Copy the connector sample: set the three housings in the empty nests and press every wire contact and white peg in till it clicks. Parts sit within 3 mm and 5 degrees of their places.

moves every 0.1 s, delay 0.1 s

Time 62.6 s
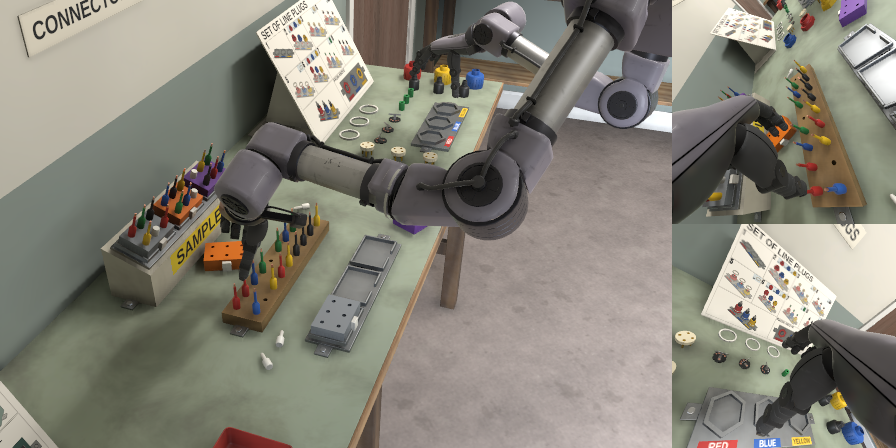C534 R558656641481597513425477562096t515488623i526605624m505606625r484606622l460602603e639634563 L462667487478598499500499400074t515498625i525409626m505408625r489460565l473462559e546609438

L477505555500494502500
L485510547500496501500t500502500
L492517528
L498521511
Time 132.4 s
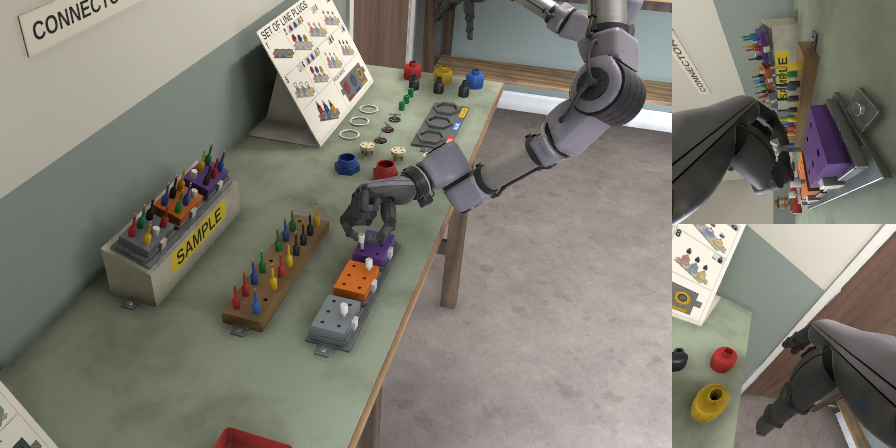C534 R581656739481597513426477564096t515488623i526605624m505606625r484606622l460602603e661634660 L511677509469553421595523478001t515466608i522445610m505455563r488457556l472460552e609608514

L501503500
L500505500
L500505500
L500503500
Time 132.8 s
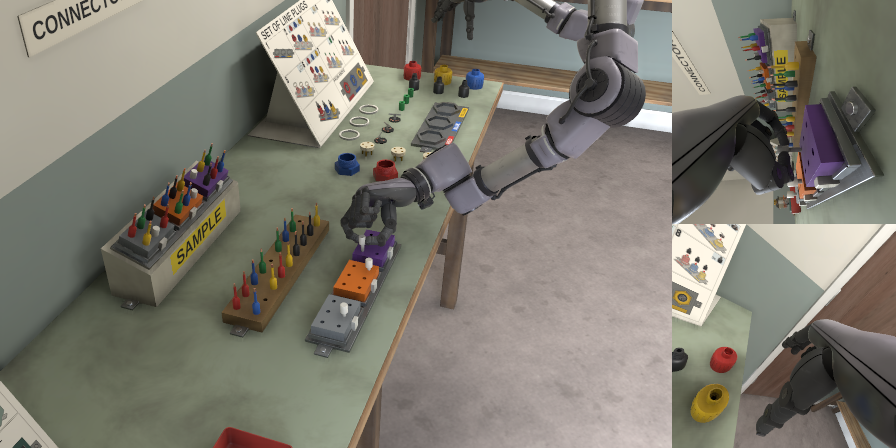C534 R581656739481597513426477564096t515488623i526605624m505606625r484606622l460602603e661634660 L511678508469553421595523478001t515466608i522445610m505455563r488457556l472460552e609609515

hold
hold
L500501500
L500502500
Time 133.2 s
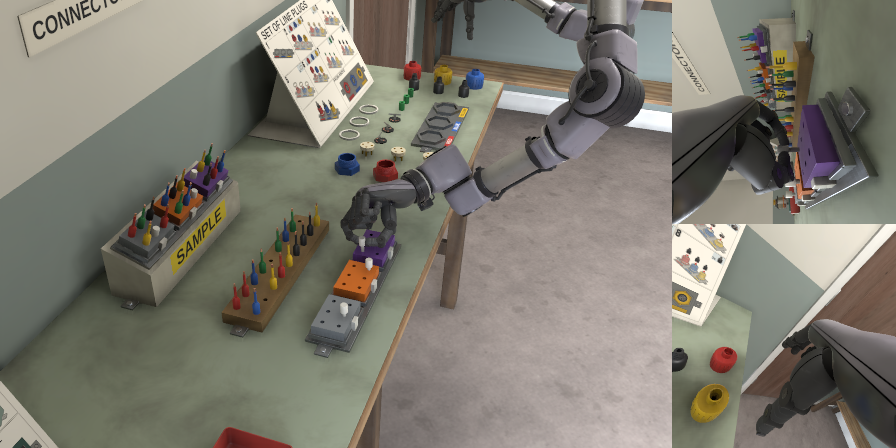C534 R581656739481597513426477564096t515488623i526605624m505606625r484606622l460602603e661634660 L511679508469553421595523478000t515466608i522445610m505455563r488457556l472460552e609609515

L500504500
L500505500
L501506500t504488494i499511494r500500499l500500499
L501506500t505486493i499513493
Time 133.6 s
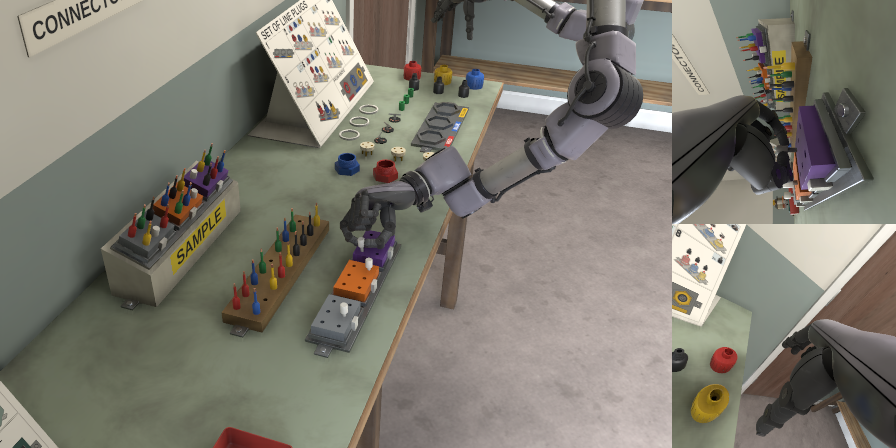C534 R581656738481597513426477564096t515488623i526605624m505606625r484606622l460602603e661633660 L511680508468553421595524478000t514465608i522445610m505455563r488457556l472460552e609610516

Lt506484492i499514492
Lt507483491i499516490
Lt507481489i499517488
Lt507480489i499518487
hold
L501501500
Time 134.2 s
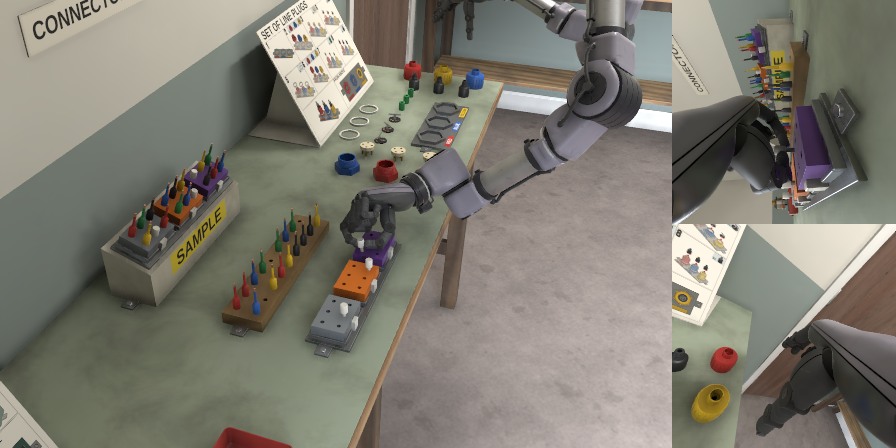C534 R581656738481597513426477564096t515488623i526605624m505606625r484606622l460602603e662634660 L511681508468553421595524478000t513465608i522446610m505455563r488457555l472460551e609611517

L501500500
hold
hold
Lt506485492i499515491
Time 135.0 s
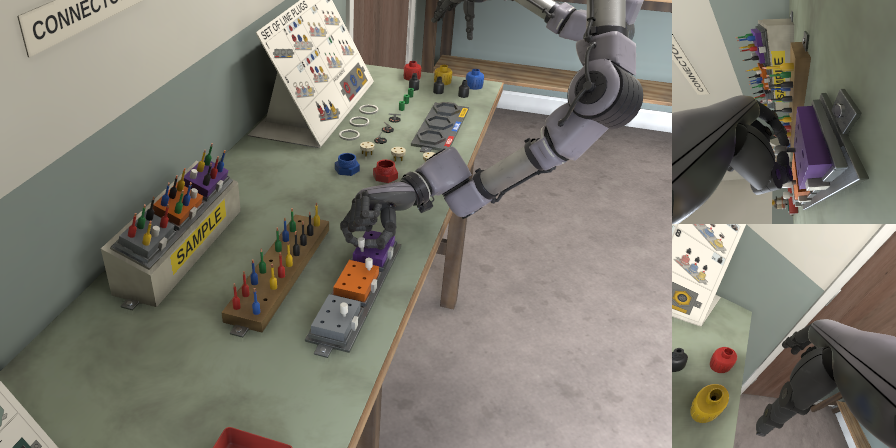C534 R581655739481597513426477564096t515488623i526605624m505606625r484606622l460602603e662634660 L511680509468553421595523478001t513466608i522444610m505455563r488457555l472460551e609610516

Lt500501500i500499500
Lt500503500i500497500
Lt501507500i501492499m500501503r500501503l500501502
Lt502506500i501494499m500501507r500501505l500501504
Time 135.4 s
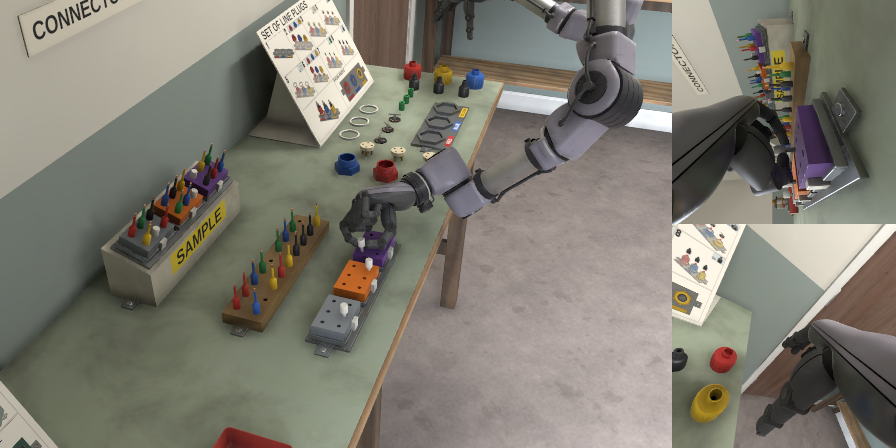C534 R581656739481597513426477563096t515488623i526605624m505606625r484606622l460602603e662634660 L511680508469553421595523478004t513468608i522442610m505455563r488457555l472460551e609610516

Lt502502500m500502507r500501506l500501504
Lt501498500m500500506r500501505l500501505
Li500501500m500500505r500501505l500501504
Lr500501504l500501504
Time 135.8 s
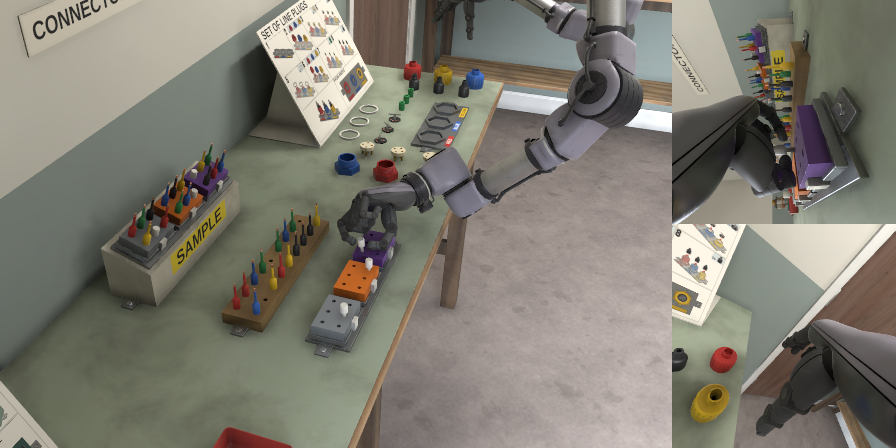C534 R581656739481597513426477564096t515488623i526605624m505606625r484606622l460602603e661634660 L511680508469553421595523478009t515471608i522437609m505457571r489459562l473461556e609610516

Lr500501503
hold
L500498500
L500489500
L500481500
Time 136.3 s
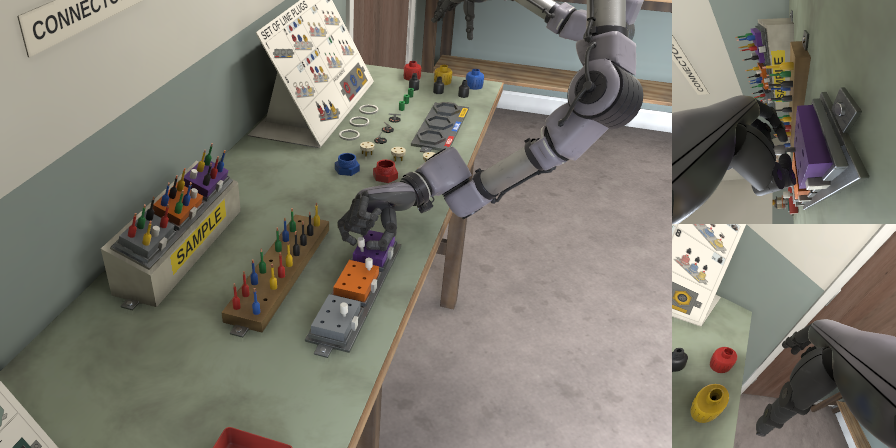C534 R581656739481597513426477564096t515488623i526605624m505606625r484606622l460602603e661634660 L511680508469553421595523478007t515470608i522438609m505457574r489460566l473462559e609610516

L500485500
hold
hold
L500500501
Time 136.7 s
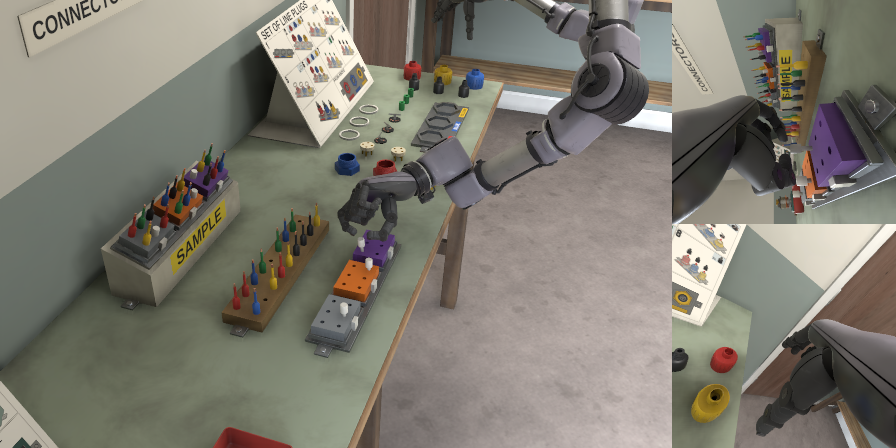C534 R581656738481597513426477564096t515488623i526605624m505606625r484606622l460602603e662634660 L511675508469553421595523478007t515470608i522438609m505457574r489460566l473462559e609606513

Lt500500501
Lt500503505i500495506m500500505
Lt500514513i501482515m500496523
Lt500529516i503467516m500473544
Lt500535511i503466509m500448545
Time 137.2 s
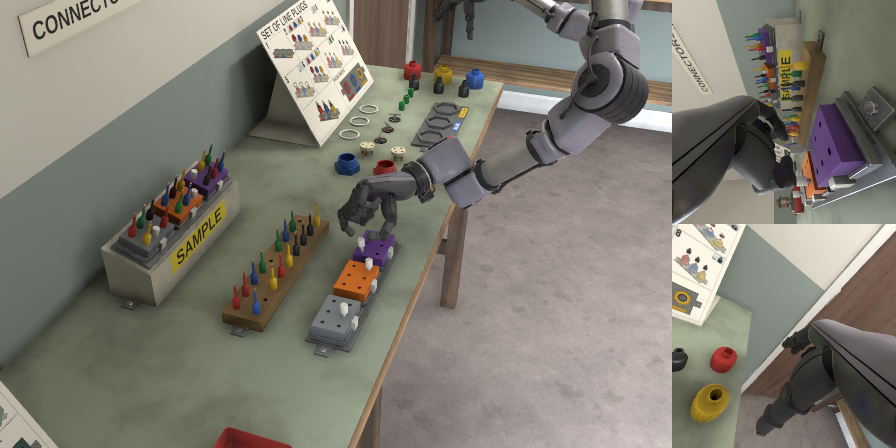C534 R581656739481597513426477563096t515488623i526605624m505606625r484606622l460602603e661634660 L511675509469553421595523478014t515473613i523431617m505457581r489460566l473462559e609606513

Lt500529503i502475500m500443528
Lt500516498m500462508
Lt500507498m500481500
hold
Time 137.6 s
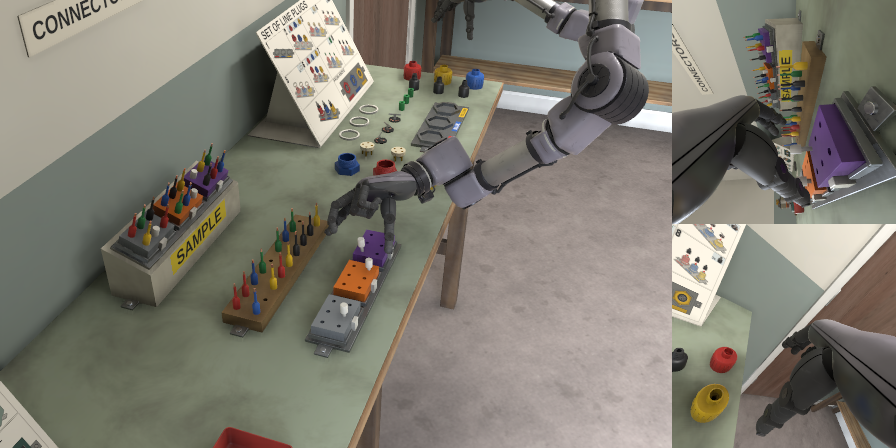C534 R581656739481597513426477564096t515488623i526605624m505606625r484606622l460602603e661634660 L511675509469553421595523478096t515509624i526396625m505400626r489460566l473462559e609606513

hold
L500495500t500494502i500501501m500502500
L500491500t500491502i500505501m500506500
Li499508501m500509500
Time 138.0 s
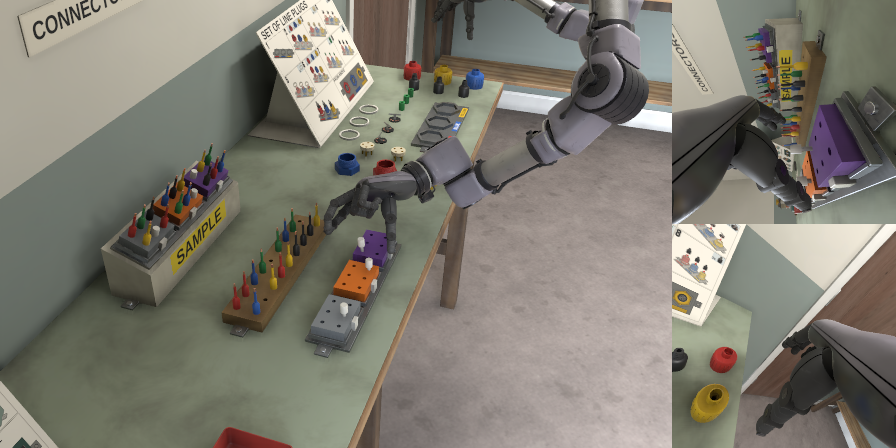C534 R581656739481597513426477563096t515488623i526605624m505606625r484606622l460602603e661634660 L511674509469553421595523478096t515511623i526395624m505394625r489460566l473462559e608606512

L500497499t500495500i499509500m500511500
Lt500497500i499506499m500505500
Lm500505500
Lt500497500i500498499m500503500
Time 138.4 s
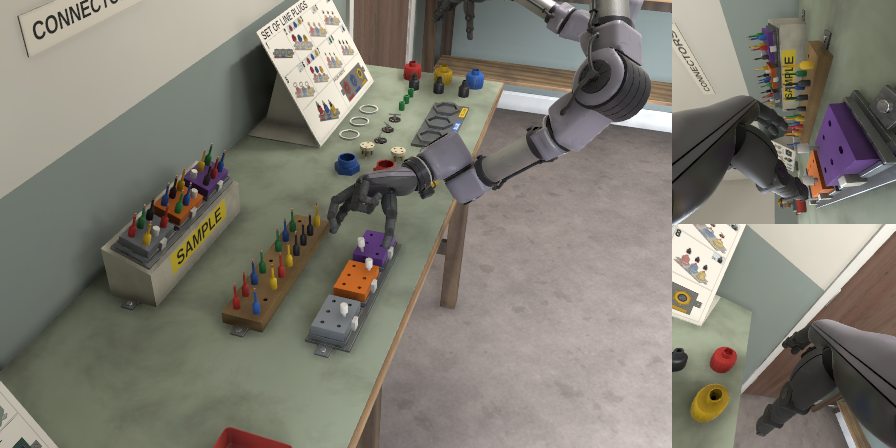C534 R581656739481597513426477563096t515488623i526605624m505606625r484606622l460602603e662634660 L511672508469553421595523478081t515502625i525407627m505405625r489460566l473462559e608604511

Li500500499
Lt500497500 B498502500
Lt500497500i500502500m500503500 B494508500
Lt501482500i499509501m500510499r500500498l500500498 B489516500
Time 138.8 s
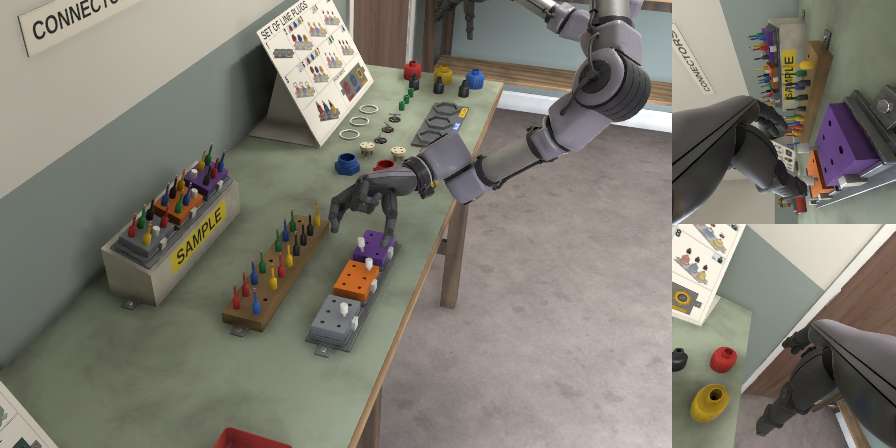C534 R581655739481597513426477563096t515488623i526605624m505606625r484606622l460602603e662634660 L511672508469553421595523478076t515499625i525408625m505408625r489460566l473462559e608604511

Lt500500499i500500501m500500499r500500501l500501500 B483525501
Lt500503499i500498500m500497500r500500501 B478532501
B473538501
Ll500500501 B469545501
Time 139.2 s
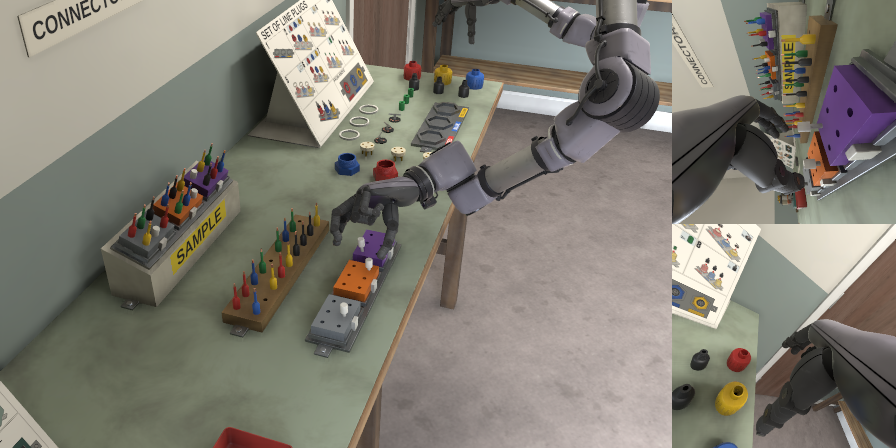C534 R581655728481597513426477563096t515488623i526605624m505606625r484606622l460602603e661634649 L511672497469553421595523478069t515494624i524410626m505410625r489460566l473463559e608604500

B465550501
B462554501
B460557501
B459559501
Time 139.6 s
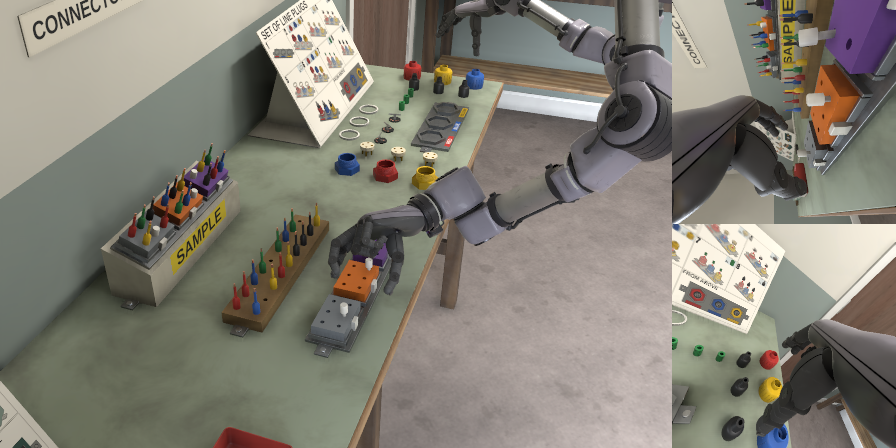C534 R580655703481597513426477563096t515488623i526605624m505606625r484606622l460602603e661634625 L512672472469553421595523478075t515498624i525408626m505408625r489460566l473463560e609604475

B458560502
B457561502
B459558501
B461556501
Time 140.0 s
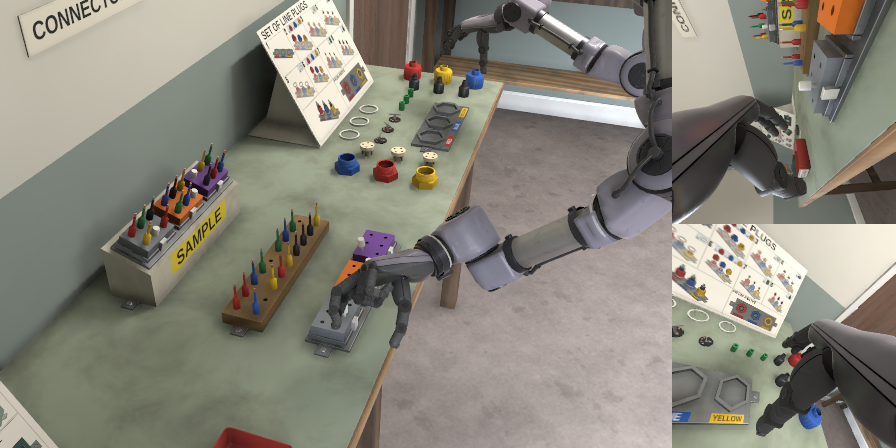C534 R580656672481597513426477563096t515488623i526605624m505606625r484606622l460602603e661634595 L512672441469552421595523479075t515498624i525408626m505408625r489460566l473463560e609604445

B463552501
B467547501
B471542501
B475536501
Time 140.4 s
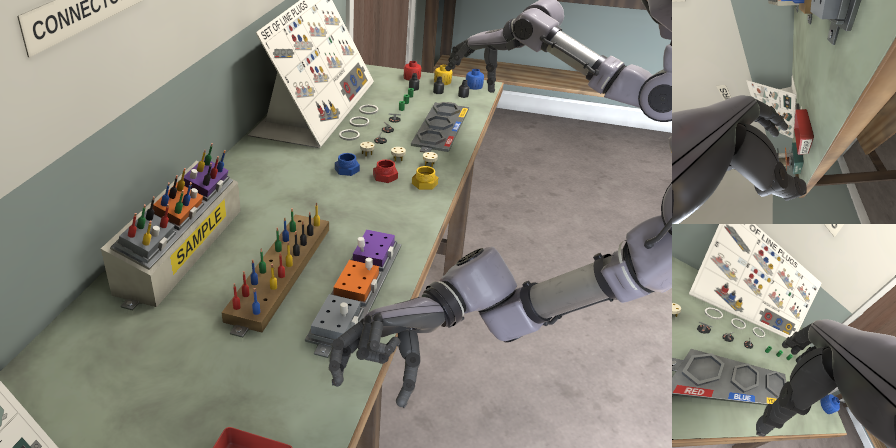C534 R580656646481597513425477563096t515488623i526605624m505606625r484606622l460602603e661634569 L513672415469552421595523479075t515498624i525408626m505408625r489460566l473463560e610604419

B480529501
B486520500
B491512500
hold
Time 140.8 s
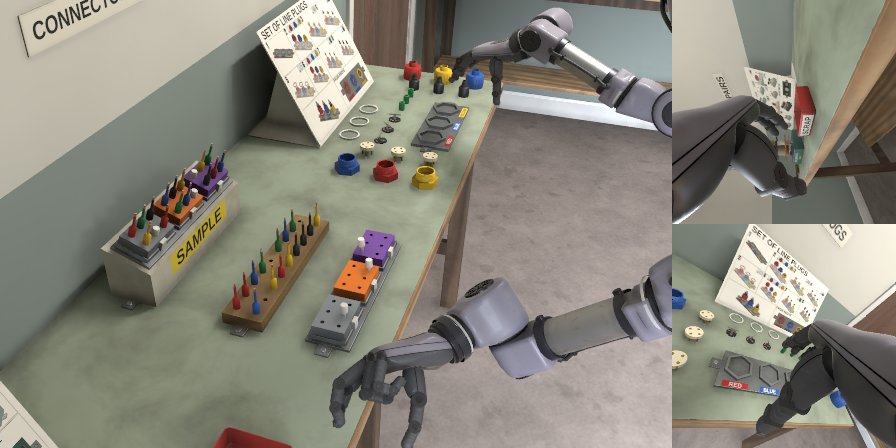C534 R580656630481597513425477563096t515488623i526605624m505606625r484606622l460602603e661634553 L513672399470553421595523479075t515498624i525408626m505408625r489460566l473463560e610604403

hold
hold
hold
hold
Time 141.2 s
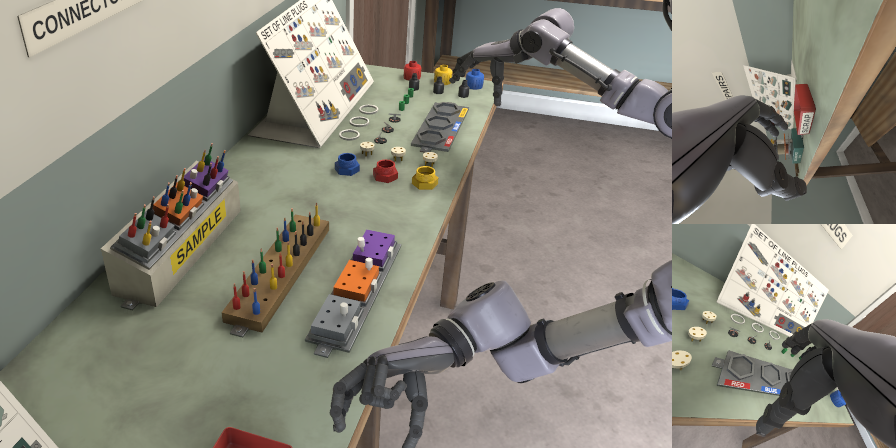C534 R580655630481597513425477562096t515488623i526605624m505606625r484606622l460602603e662634552 L514672398470553421595523479075t515498624i525408626m505408625r489460566l473463560e610604402

hold
hold
L497496506504499499500
L495492513510498498500
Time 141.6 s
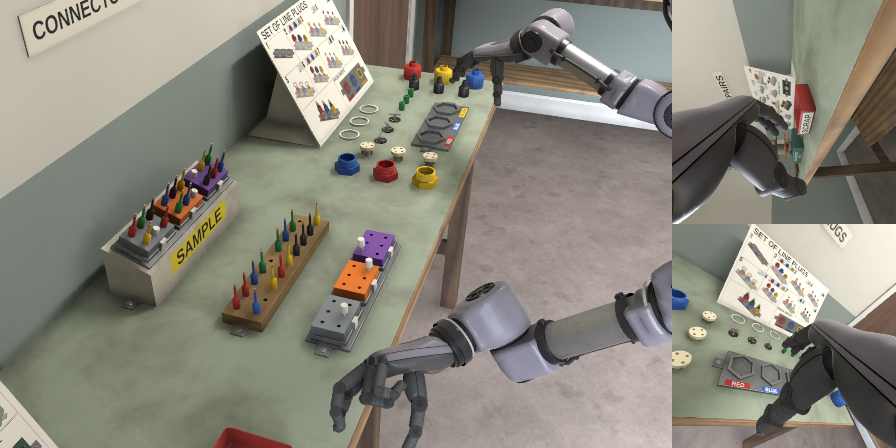C534 R580656629481597513425477562096t515488623i526605624m505606625r484606622l460602603e662634552 L514672398470553421595523479075t515498624i525408626m505408625r489460566l473463560e610604402

L492493525516497496500
L492497536521497493500
L494500547525498491500
L497501552526499490500
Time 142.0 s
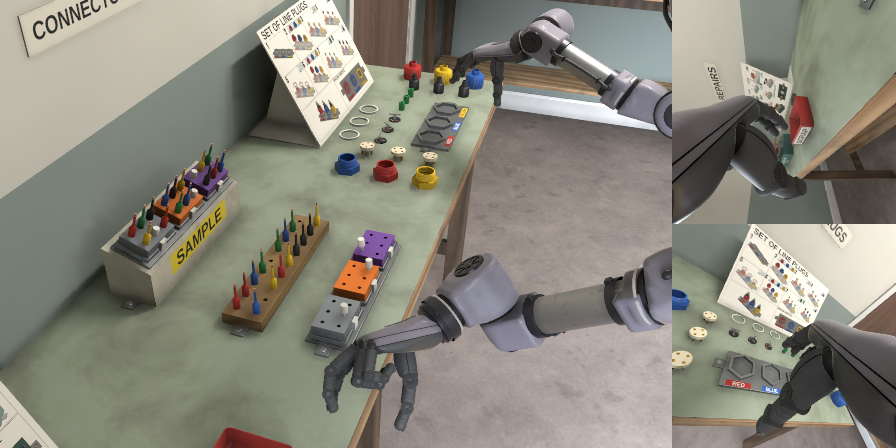C534 R580656629481597513425477562096t515488623i526605624m505606625r484606622l460602603e662634552 L511671408476570432597521487075t515498624i525408626m505408625r489460566l473463560e607602400

L499500556526501490500
L501499557525502490500
L504497558524504490500
L506496556522505490500
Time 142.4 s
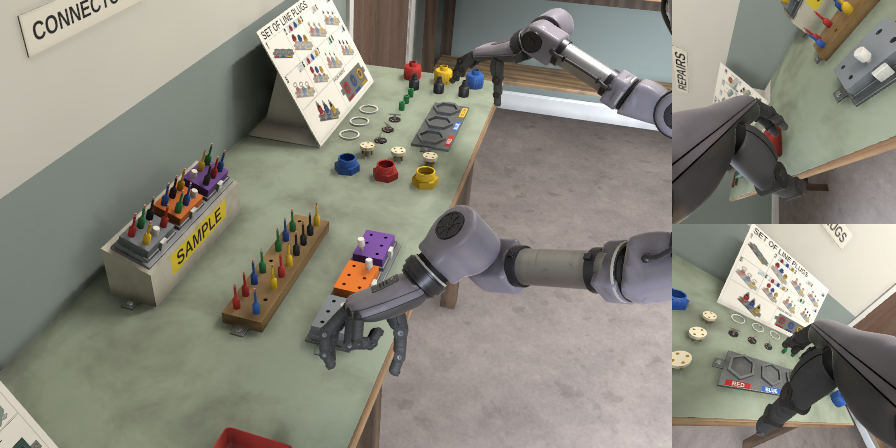C534 R580656629481597513425477562096t515488623i526605624m505606625r484606622l460602603e662634552 L511672432487592462599511493075t515498624i525408626m505408625r489460566l473463560e604603402

L507494555521506491500
L507495550519506493500
L506499538514505495500
L505504524509504496500
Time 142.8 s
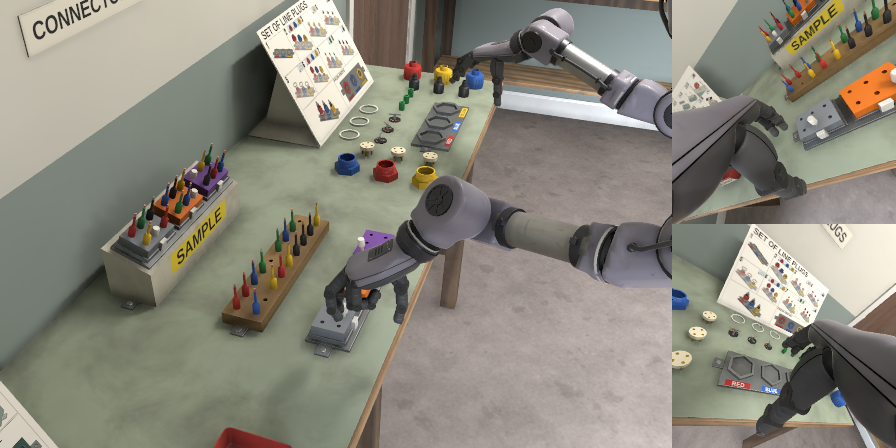C534 R580656629481597513425477562096t515488623i526605624m505606625r484606622l460602603e662634552 L514670455497600492599502487075t515498624i525408626m505408625r489460566l473463560e603607405

L502505511
hold
hold
hold
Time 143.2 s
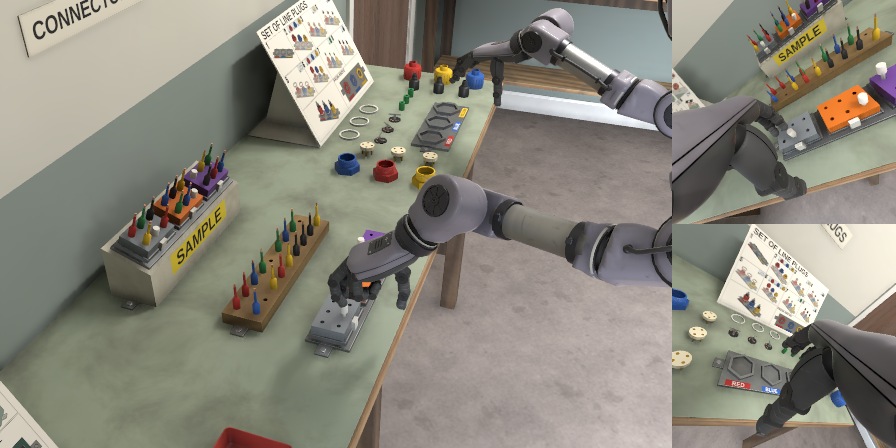C534 R580656629481597513425477562096t515488623i526605624m505606625r484606622l460602603e662634552 L515671462500600500599500483075t515498624i525408626m505408625r489460566l473463560e603610408

L500503499501500500500
L500506498
L500509498
L500510500
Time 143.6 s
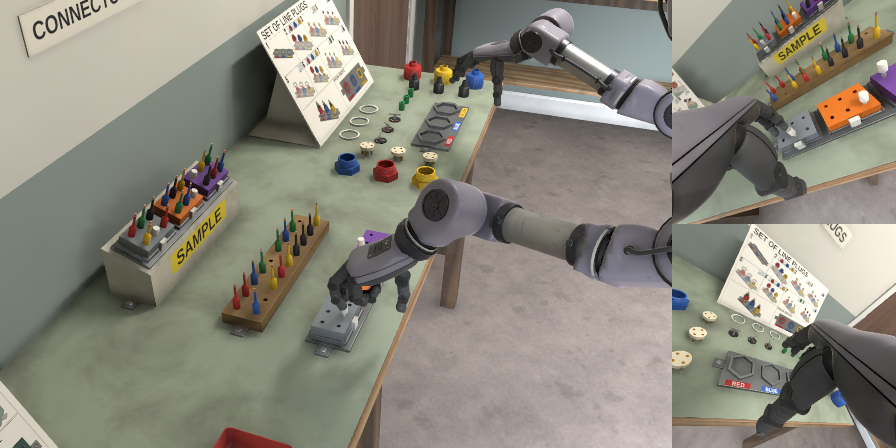C534 R580656629481597513425477562096t515488623i526605624m505606625r484606622l460602603e662634552 L515673461500600500599500483075t515498624i525408626m505408625r489460566l473463560e604610408

L503510499
L506511496
L509514494i500501500
L510517493i500503500
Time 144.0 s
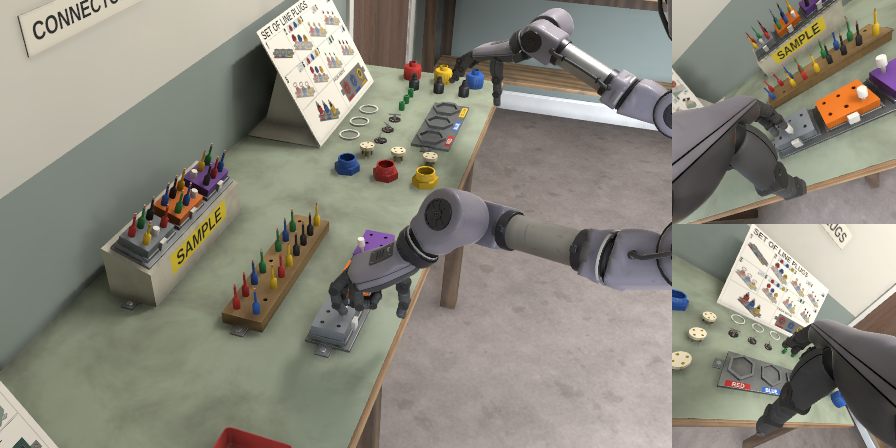C534 R580655629481597513425477562096t515488623i526605624m505606625r484606622l460602603e662633552 L515675461498600501599502483076t515498624i525405625m505408625r489460566l473463560e606612410

L510519493i499506501
L508518493i499509501
L504515495i499512502
L502515495i499514502
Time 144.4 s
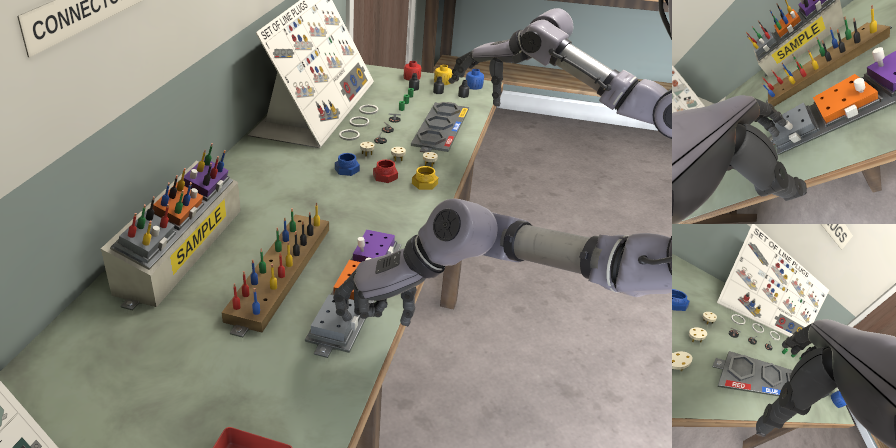C534 R580656629481597513425477562096t515488623i526605624m505606625r484606622l460602603e662633552 L517678460495600503598505482079t515498624i525400623m505408625r489460566l473463560e609612410

L503515495i498515503
L504515495497498494500i498515502
Li498515502
Li498516502
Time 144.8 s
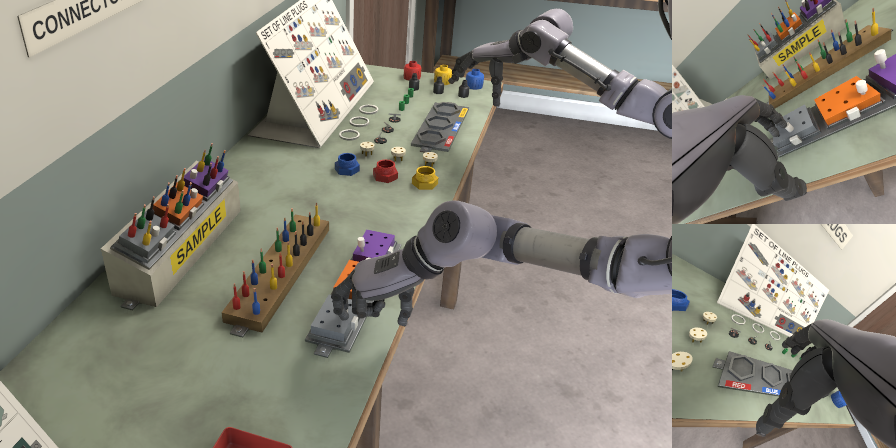C534 R579656629481597513425477562096t515488623i526605624m505606625r484606622l460602603e662633552 L516678461494600503598507482077t515498624i525404624m505408625r489460566l473463560e609612410

L506514495i498516502
L503507498i498517502
L499499501
L498489502i498517502
L499481502
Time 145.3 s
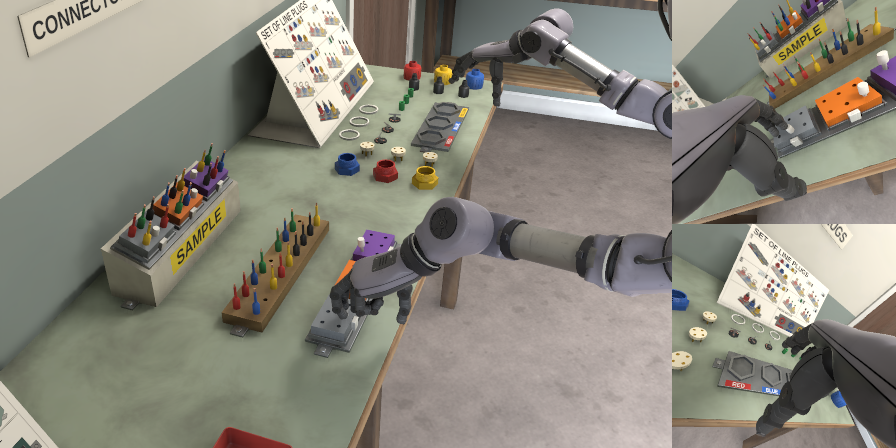C534 R580656629481597513425477562096t515488623i526605624m505606625r484606622l460602603e662634552 L515677461496600502599505483074t515498624i524409626m505408625r489460566l473463560e607613410

L498483501i500498500
Li501489499
Li501488498
Li501492499
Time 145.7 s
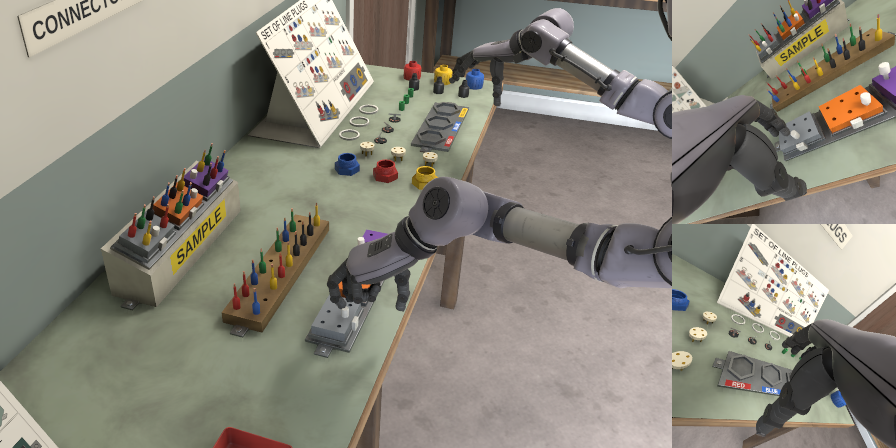C534 R580655629481597513425477562096t515488623i526605624m505606625r484606622l460602603e662634552 L515671462499600501599501484071t515498624i524417627m505408625r489460566l473463560e603609407

hold
hold
hold
L500500501
hold
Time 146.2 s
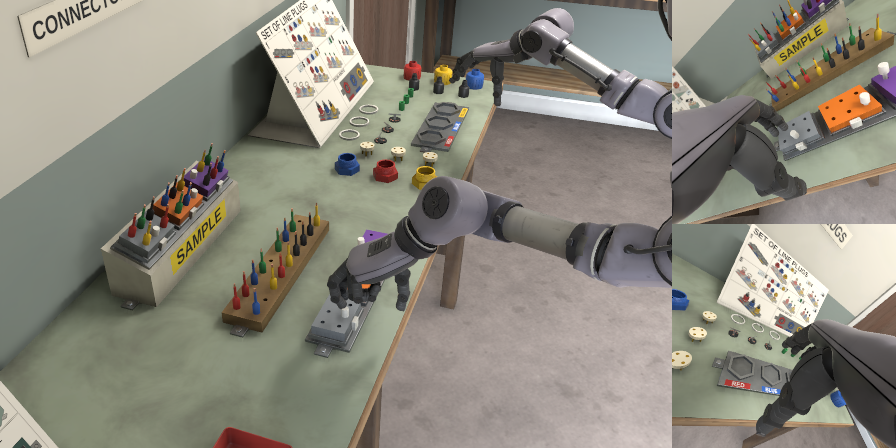C534 R580655629481597513425477562096t515488623i526605624m505606625r484606622l460602603e662634552 L515672462500600501599500484075t515498624i525409626m505408625r489460566l473463560e603609408

hold
hold
L503495507500503500500
L506491516499507500500
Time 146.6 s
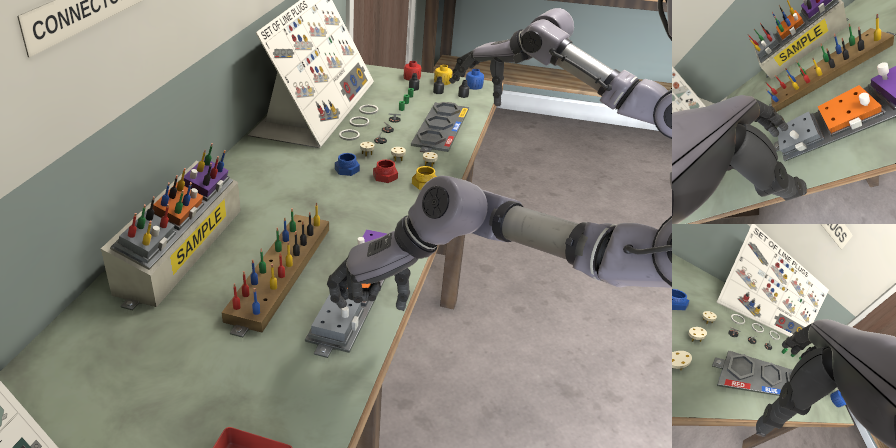C534 R580656629481597513425477562096t515488623i526605624m505606625r484606622l460602603e662634552 L515671462500600500599500484075t515498624i525409626m505408625r489460566l473463560e603610408

L511492530499511499500
L515496542499515499500
L517498551500518499500
L515500549501518500500
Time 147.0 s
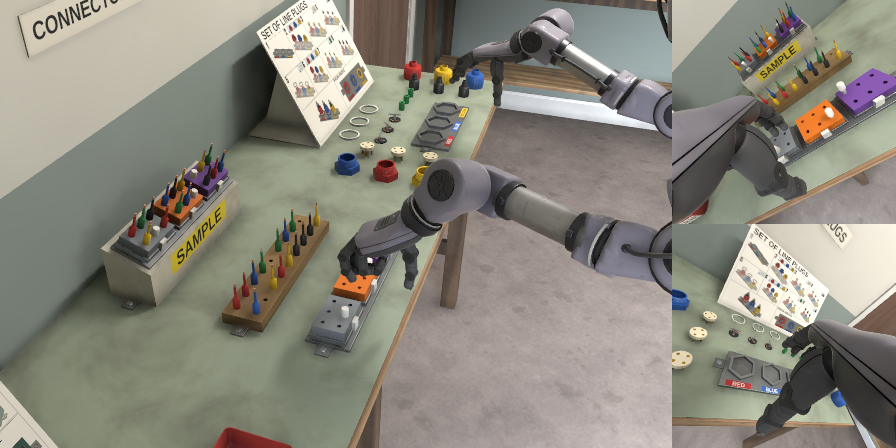C534 R580656629481597513425477562096t515488623i526605624m505606625r484606622l460602603e662634552 L520669475500600499594499467075t515498624i525409626m505408625r489460566l473463560e607617415

L511505537501514500500
L507510522501508501500
L503508509500504500500
hold
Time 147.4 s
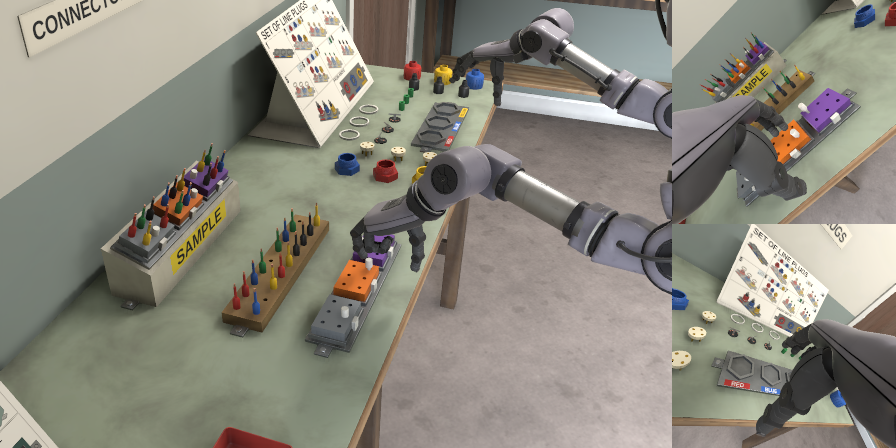C534 R580655629481597513425477562096t515488623i526605624m505606625r484606622l460602603e662634552 L524671489500600500587500452075t515498624i525409626m505408625r489460566l473463560e612627431

L499500500500500500500
hold
hold
L501504500
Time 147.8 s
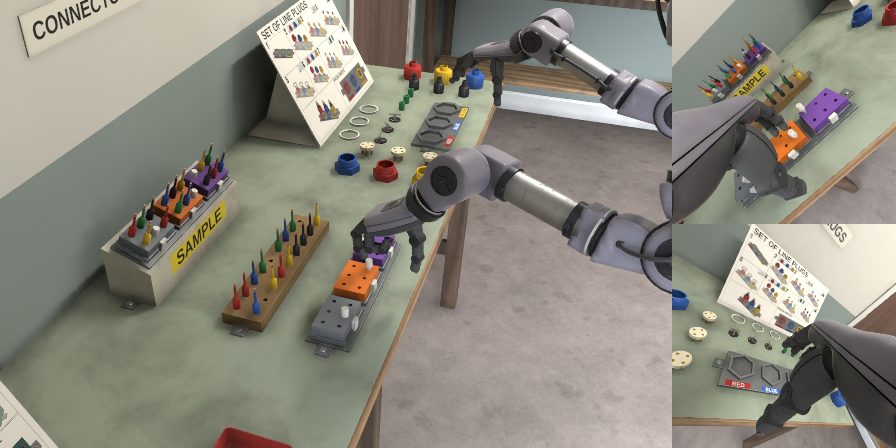C534 R580656629481597513425477562096t515488623i526605624m505606625r484606622l460602603e662634552 L524671489500600500587500451075t515498624i525409626m505408625r489460566l473463560e613628433

L501507499
L502509499
L501510499
L503511498
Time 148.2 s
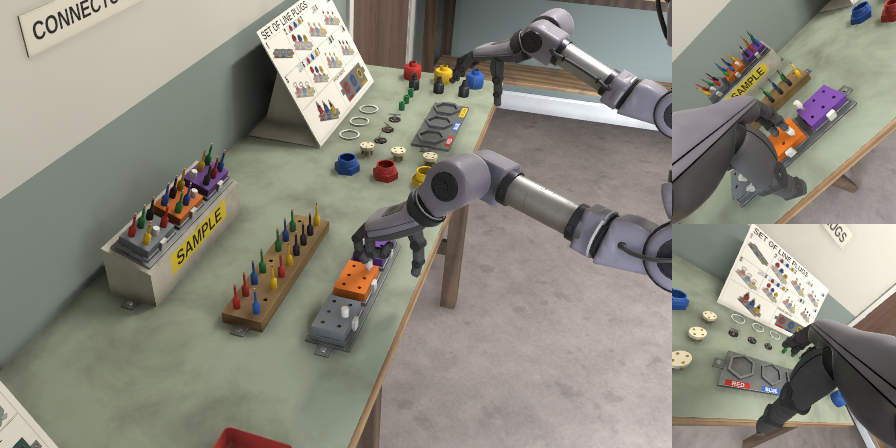C534 R580656629481597513425477562096t515488623i526605624m505606625r484606622l460602603e662634552 L524674489500600500587500451075t515498624i525409626m505408625r489460566l473463560e614628433

L506511496
L509515493
L509517493
L507517494499500498500
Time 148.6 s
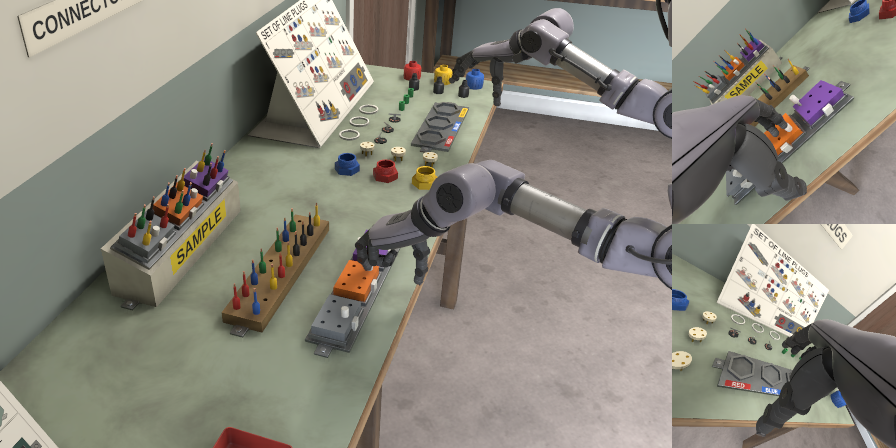C534 R580656629481597513425477562096t515488623i526605624m505606625r484606622l460602603e662633552 L525677488498600501587502451077t515498624i525404625m505408625r489460566l473463560e616627433

L507518494i499507501
L505518495i499509501
L503518497i499511502
Li499513502
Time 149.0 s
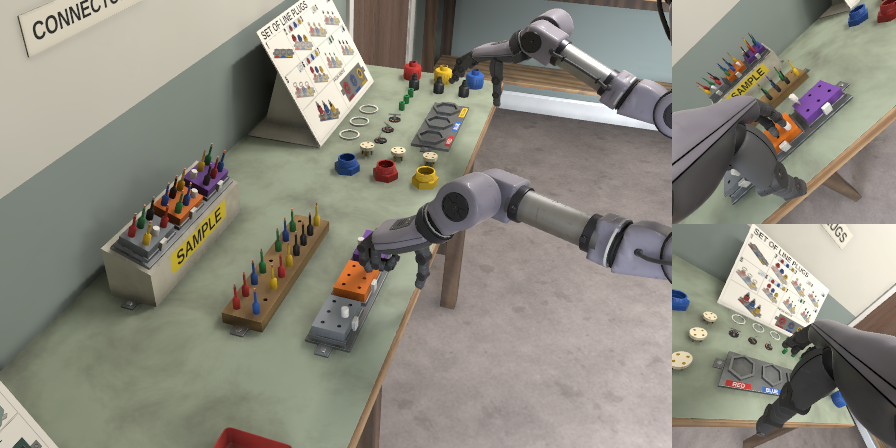C534 R580656629481597513425477562096t515488623i526605624m505606625r484606622l460602603e662633552 L525678488495600505587507450078t515498624i525403624m505408625r489460566l473463560e618626431

Li499513502
Li499512502
Li499513502
L505516496i499513502
L502509499i499514502
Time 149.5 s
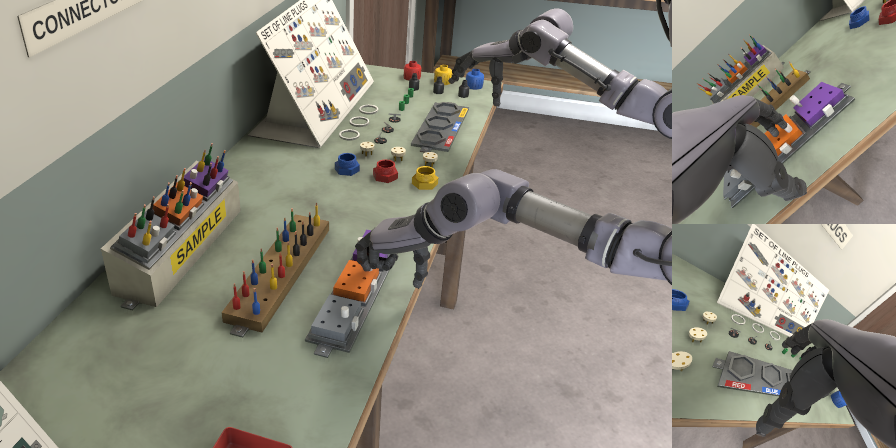C534 R580656629481597513425477562096t515488623i526605624m505606625r484606622l460602603e662634552 L525678488494600505586508450077t515498624i525405624m505408625r489460566l473463560e618626431

L499501501
L497491503i499514502
L498483502
L498484502i500501500
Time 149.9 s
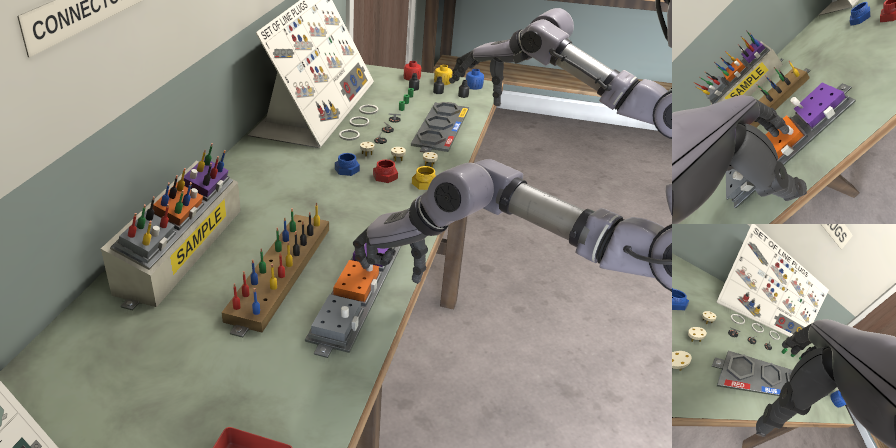C534 R580656629481597513425477562096t515488623i526605624m505606625r484606622l460602603e662634552 L524675489499600502587502451070t515498624i524417627m505408625r489460566l473463560e615628432

Li501492499
Li501490499
hold
hold
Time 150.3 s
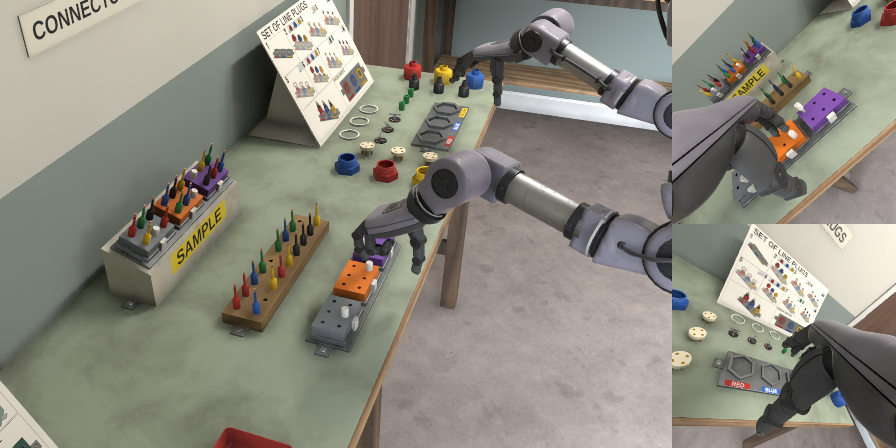C534 R580655629481597513425477562096t515488623i526605624m505606625r484606622l460602603e662634552 L524672489500600500587500451074t515498624i524411626m505408625r489460566l473463560e613628433

hold
L497494505500502500500i500499500
L495488511500505500500
L491488523500509500500
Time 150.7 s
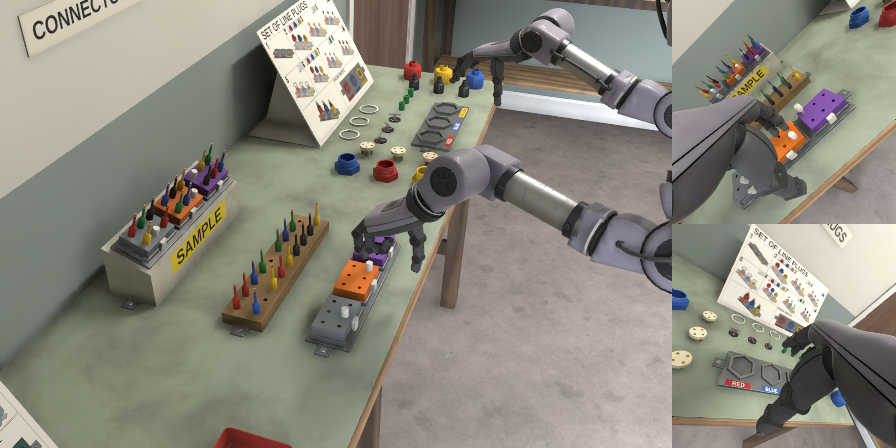C534 R580656629481597513425477562096t515488623i526605624m505606625r484606622l460602603e662634552 L523671490500600500586500449075t515498624i525409626m505408625r489460566l473463560e613628433

L490494531500512500500
L492504527500510500500
L496510516500507500500
L499510505
